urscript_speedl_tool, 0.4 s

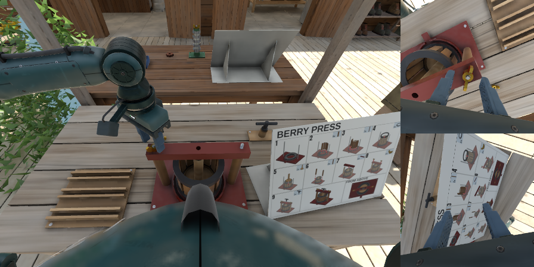R 460 237 229, 0 94 35, 57 28 -77, 52. L -122 334 265, -1 100 0, -81 -1 59, 44. Base. Head 0 49. Camera 579, 0 75 66, 100 0 0

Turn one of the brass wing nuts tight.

speedl(in_tool([0.000, 0.000, 0.000, 0.00, 0.00, 0.00]), a=5) # right
rq_move(134) # right
speedl(in_tool([0.000, 0.000, 0.000, 0.00, 0.00, -0.21]), a=5) # left
rq_move(153) # left
set_base([0.000, 0.000, 0.000])
set_head([0.00, 0.00])
